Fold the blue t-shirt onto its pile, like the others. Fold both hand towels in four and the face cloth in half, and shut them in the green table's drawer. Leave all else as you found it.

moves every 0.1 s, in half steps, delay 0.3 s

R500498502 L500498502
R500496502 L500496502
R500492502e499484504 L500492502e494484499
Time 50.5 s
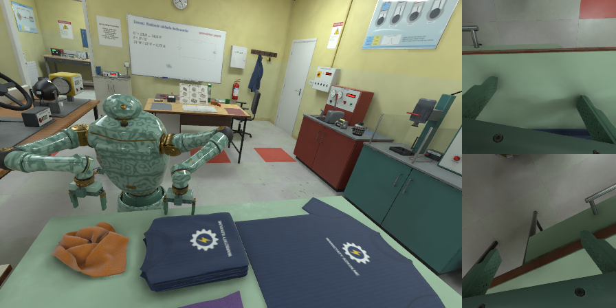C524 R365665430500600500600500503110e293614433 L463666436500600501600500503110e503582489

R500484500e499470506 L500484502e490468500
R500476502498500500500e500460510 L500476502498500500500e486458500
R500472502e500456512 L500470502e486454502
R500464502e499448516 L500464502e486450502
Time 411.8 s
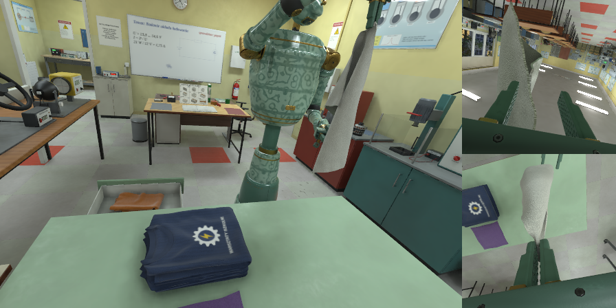C524 R612460448505598483596500528005e552440483 L627568470489509401599500489055e644554596

hold
hold
hold
hold
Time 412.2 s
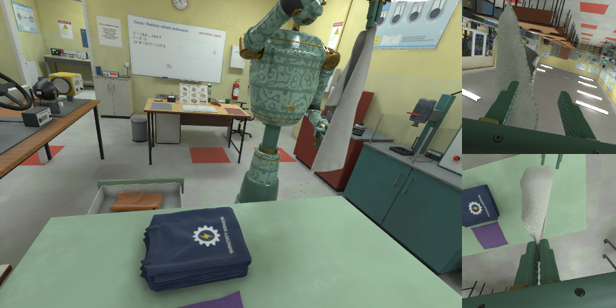C524 R612460448505598483596500528005e552440483 L627568470489509401599500489055e644554596

hold
hold
hold
hold
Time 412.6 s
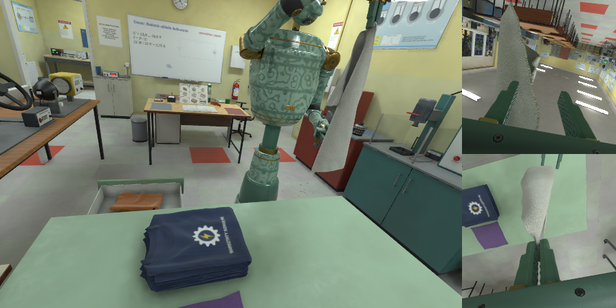C524 R612460448505598483596500528005e552440483 L627568470489509401599500489055e644554596

hold
hold
hold
hold
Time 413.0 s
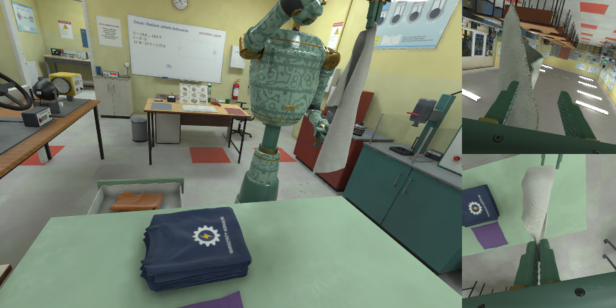C524 R612460448505598483596500528005e552440483 L627568470489509401599500489055e644554596

hold
hold
hold
hold
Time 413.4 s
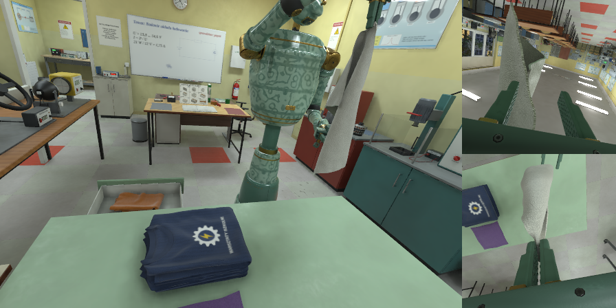C524 R612460448505598483596500528005e552440483 L627568470489509401599500489055e644554596

hold
hold
hold
hold
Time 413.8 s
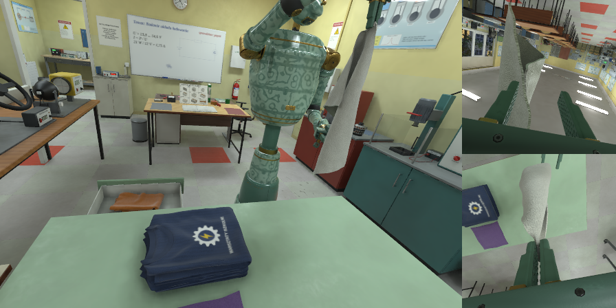C524 R612460448505598483596500528005e552440483 L627568470489509401599500489055e644554596

hold
hold
hold
hold
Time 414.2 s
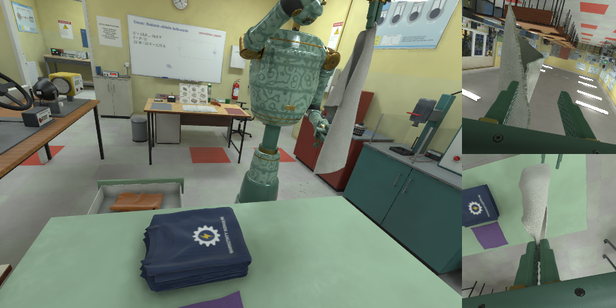C524 R612460448505598483596500528005e552440483 L627568470489509401599500489055e644554596

hold
hold
hold
hold
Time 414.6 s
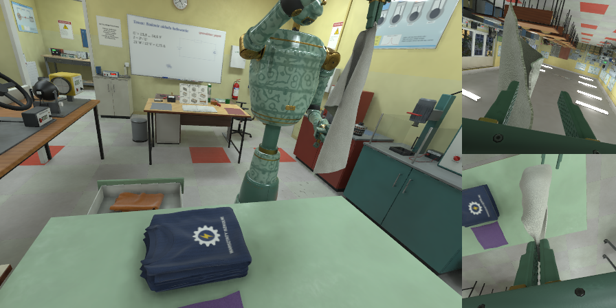C524 R612460448505598483596500528005e552440483 L627568470489509401599500489055e644554596

hold
hold
hold
hold
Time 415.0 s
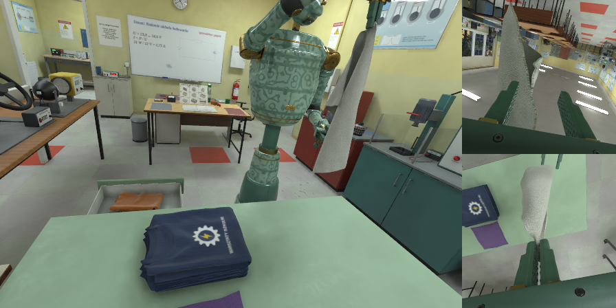C524 R612460448505598483596500528005e552440483 L627568470489509401599500489055e644554596

hold
hold
hold
hold
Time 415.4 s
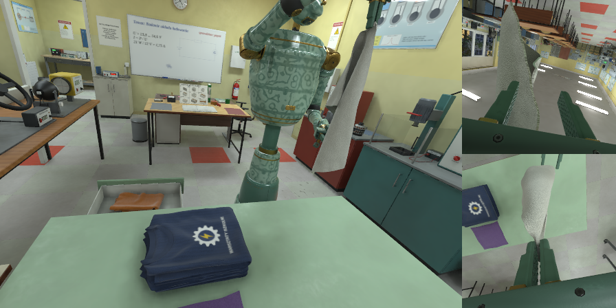C524 R612460448505598483596500528005e552440483 L627568470489509401599500489055e644554596

hold
hold
hold
hold
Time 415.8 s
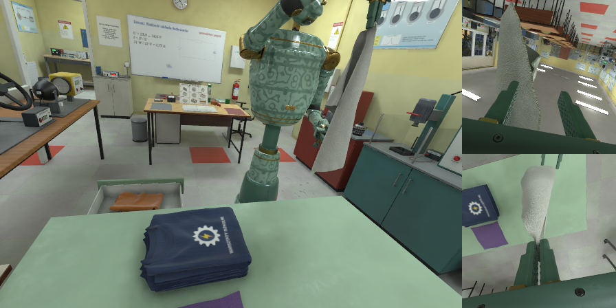C524 R612460448505598483596500528005e552440483 L627568470489509401599500489055e644554596

hold
hold
hold
hold
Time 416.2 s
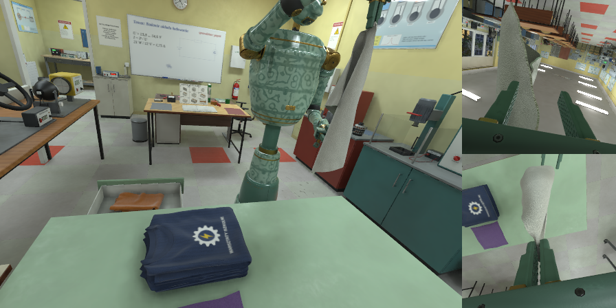C524 R612460448505598483596500528005e552440483 L627568470489509401599500489055e644554596

hold
hold
hold
hold
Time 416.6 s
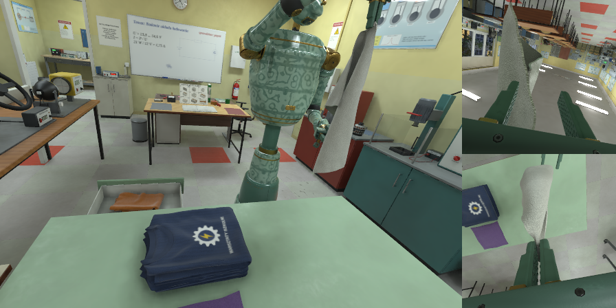C524 R612460448505598483596500528005e552440483 L627568470489509401599500489055e644554596

hold
hold
hold
hold
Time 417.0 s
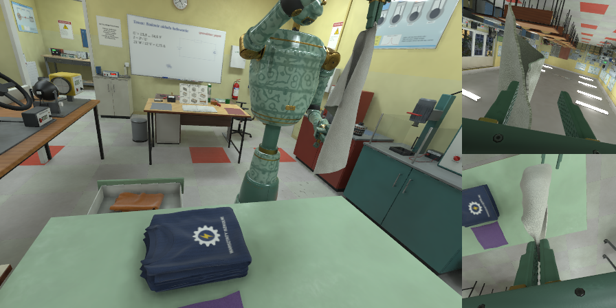C524 R612460448505598483596500528005e552440483 L627568470489509401599500489055e644554596

hold
hold
hold
hold
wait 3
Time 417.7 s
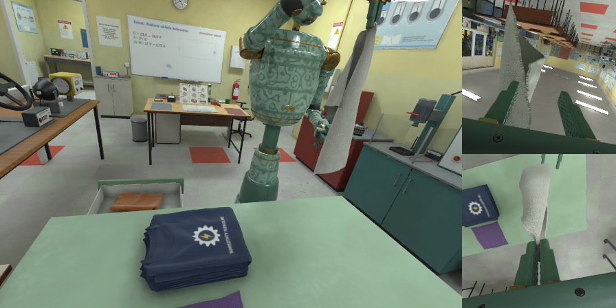C524 R612460448505598483596500528005e552440483 L627568470489509401599500489055e644554596

hold
hold
hold
hold
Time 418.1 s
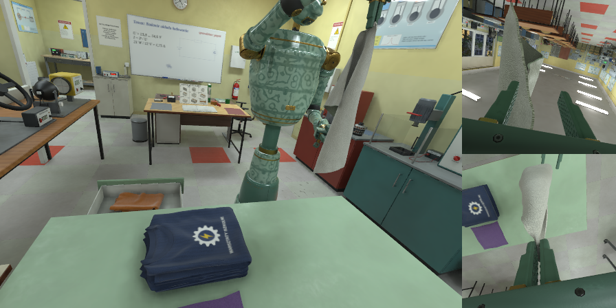C524 R612460448505598483596500528005e552440483 L627568470489509401599500489055e644554596

hold
hold
hold
hold
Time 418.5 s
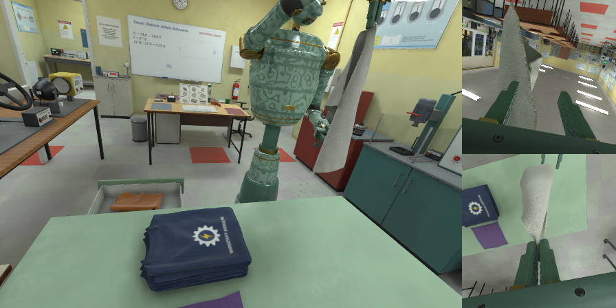C524 R612460448505598483596500528005e552440483 L627568470489509401599500489055e644554596

hold
hold
hold
hold
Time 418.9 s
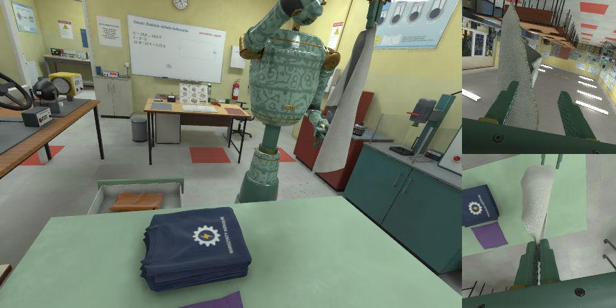C524 R612460448505598483596500528005e552440483 L627568470489509401599500489055e644554596

hold
hold
hold
hold
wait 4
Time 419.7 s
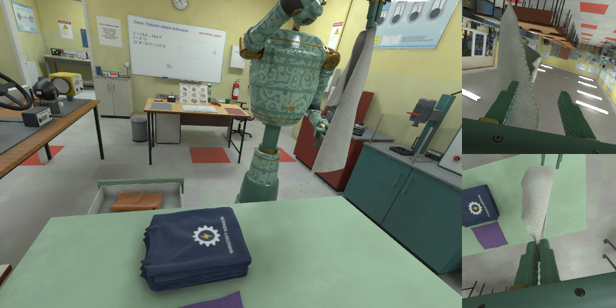C524 R612460448505598483596500528005e552440483 L627568470489509401599500489055e644554596

hold
hold
hold
hold
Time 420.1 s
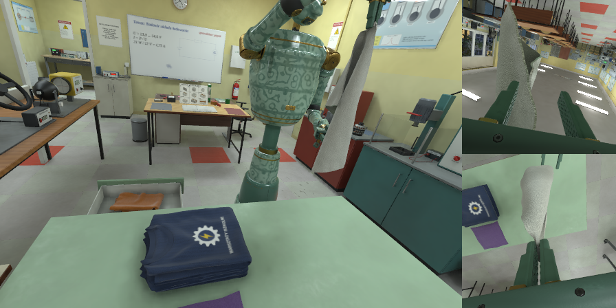C524 R612460448505598483596500528005e552440483 L627568470489509401599500489055e644554596

hold
hold
hold
hold
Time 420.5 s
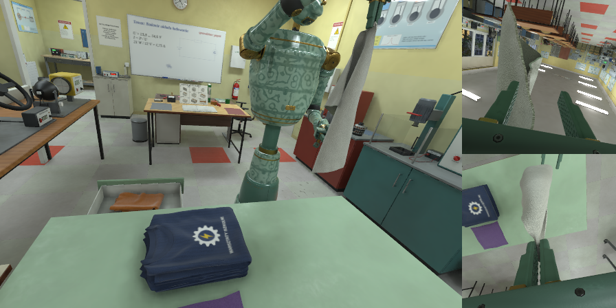C524 R612460448505598483596500528005e552440483 L627568470489509401599500489055e644554596

hold
hold
hold
hold
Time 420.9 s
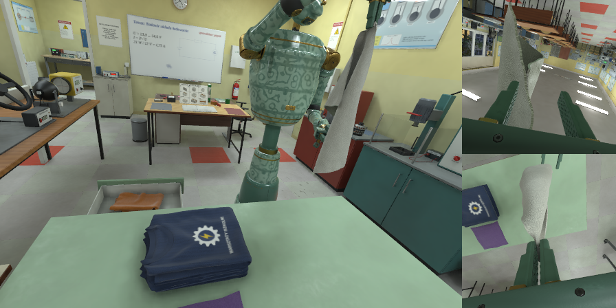C524 R612460448505598483596500528005e552440483 L627568470489509401599500489055e644554596

hold
hold
hold
hold
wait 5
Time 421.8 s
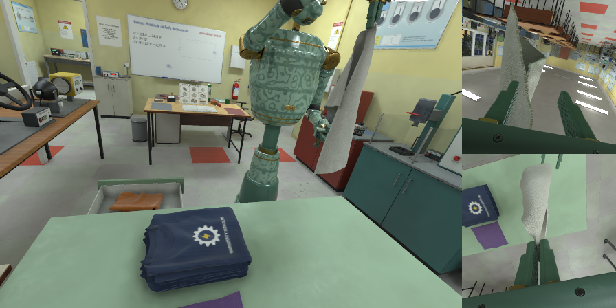C524 R612460448505598483596500528005e552440483 L627568470489509401599500489055e644554596

hold
hold
hold
hold
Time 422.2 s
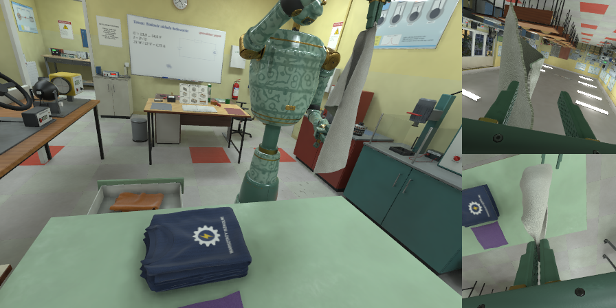C524 R612460448505598483596500528005e552440483 L627568470489509401599500489055e644554596

hold
hold
hold
hold
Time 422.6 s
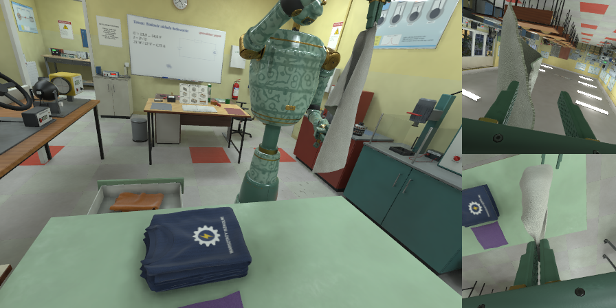C524 R612460448505598483596500528005e552440483 L627568470489509401599500489055e644554596

hold
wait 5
L498502498494500501500
L499508494487502502497
R498498500 L498514489481502503500
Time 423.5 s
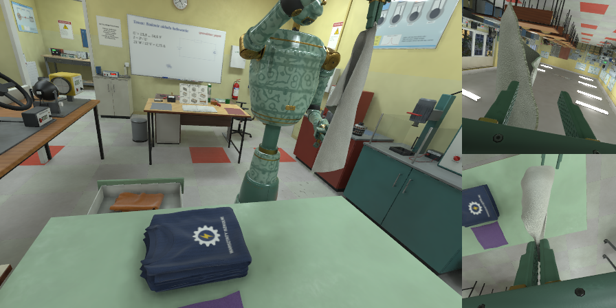C524 R612460448505598483596500528005e552440483 L627568470489509401599500489055e644554596

L496516487475502504500
L494520485473502503500
L496518487473502503500
L499510494483502503500e490504474
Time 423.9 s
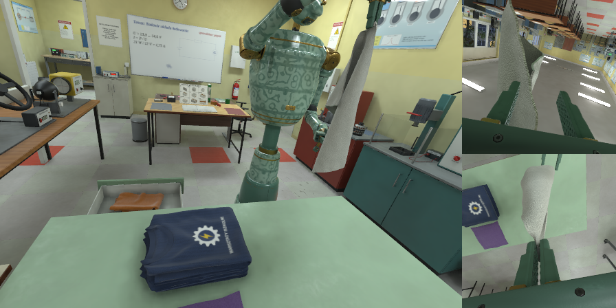C524 R612459448505598483596500528005e552440483 L627570468488498401599500488052e638555594

Le512502492
L500500500498500500496e519502497
L499508496488500500500e508504477
L496516489477502502500e500504453
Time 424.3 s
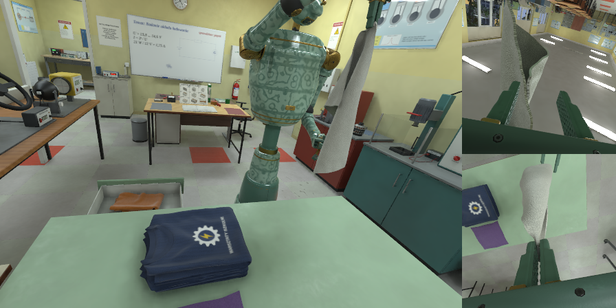C524 R612459448505598483596500528005e552440483 L627573466487483402599501486052e630556587

L496518485473504505500e499502437
L496518485473504505497
L498516489477502502500
L499510494486500502500
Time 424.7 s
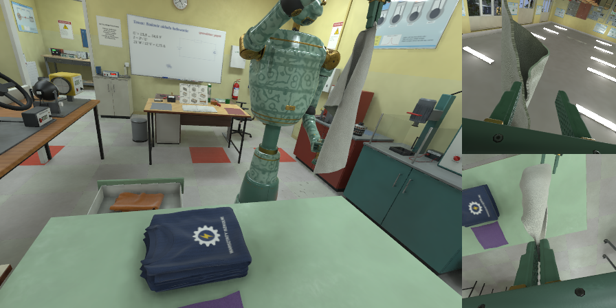C524 R612459448505598483596500528005e552440483 L626576464486472405599500486048e632557582

L498504498492500501500
hold
hold
hold
